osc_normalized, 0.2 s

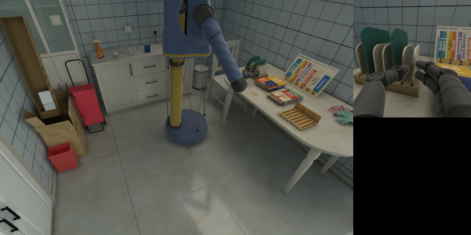R 712 77 847, 80 60 -7, 60 -80 0, 15, tips 0 -20 177, 15 18 178, -15 18 178. Base. Camera -90 -1807 1754, -2 77 -64, 100 3 1

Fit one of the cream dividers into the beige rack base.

[0.078, 0.045, 0.003, -0.001, 0.005, -0.007, 0.80, 0.000, 0.000, 0.000, 0.000, 0.000, 0.000, 0.000, 0.000, 0.000, 0.000, 0.000, 0.000]
